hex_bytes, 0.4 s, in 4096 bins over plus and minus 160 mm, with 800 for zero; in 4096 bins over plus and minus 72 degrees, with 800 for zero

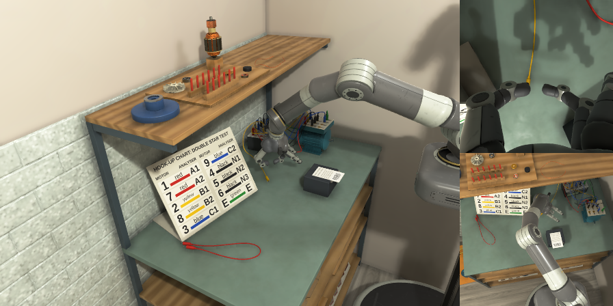R 134 835 1352, -9 96 28, 96 1 29, 20, tips 0 -23 157, 30 125 157, 0 21 160, -30 125 157. Base. Camera 910, -3 49 87, 100 6 0

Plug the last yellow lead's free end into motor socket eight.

6ED70593B7917188A0DD8800800800800800800800800800800800800800800800
